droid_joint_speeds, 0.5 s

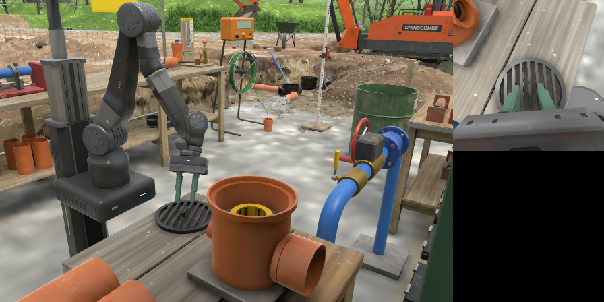R joints -16 30 116 -51 39 121, 481 -38 69, 22 -45 -86, -89 -45 1, 34. Torso joints 387. Base. Camera 1155 -741 577, -56 75 -35, 80 60 1

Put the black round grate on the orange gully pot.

[0.01, 0.05, 0.01, -0.04, -0.04, 0.08, 0.69, 0.000, 0.000, 0.000, 0.000]
